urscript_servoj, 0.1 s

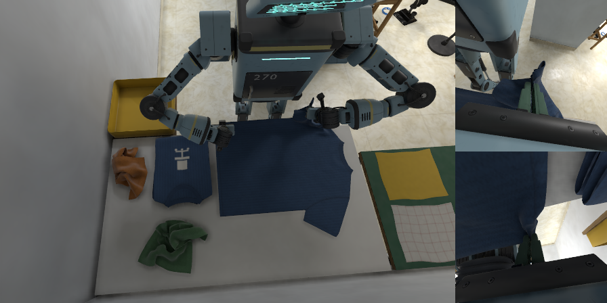R joints 64 54 -97 121 93 -87 67, 143 -232 74, -68 0 -73, 1 -100 -1, 4. L joints 82 55 -111 136 -81 79 -102, 105 219 140, -68 -1 -74, -1 100 0, 4. Torso joints 509. Base. Camera 685 -235 1114, -35 2 -94, 4 100 1
servoj([1.1135, 0.9385, -1.6953, 2.1177, 1.6167, -1.5100, 1.1632]) # right
rq_move(246) # right
servoj([1.4230, 0.9647, -1.9422, 2.3762, -1.4132, 1.3851, -1.7866]) # left
rq_move(245) # left
set_torso([0.509])
set_base([0.000, 0.000, 0.0000])

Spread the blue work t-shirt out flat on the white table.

servoj([1.1201, 0.9275, -1.6885, 2.0927, 1.6441, -1.5263, 1.1489]) # right
rq_move(243) # right
servoj([1.4270, 0.9578, -1.9313, 2.3405, -1.3771, 1.4003, -1.8193]) # left
rq_move(241) # left
